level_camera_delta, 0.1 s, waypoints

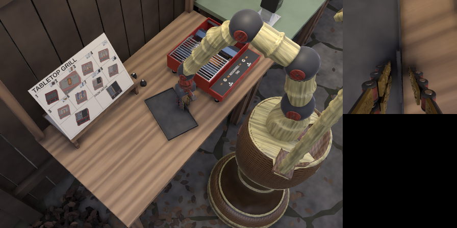R 64 1389 858, 0 100 0, 87 0 49, 32. Base. Camera 2218, 0 87 50, 100 0 0

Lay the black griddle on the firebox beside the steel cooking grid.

R500499499500501501468 B500499500
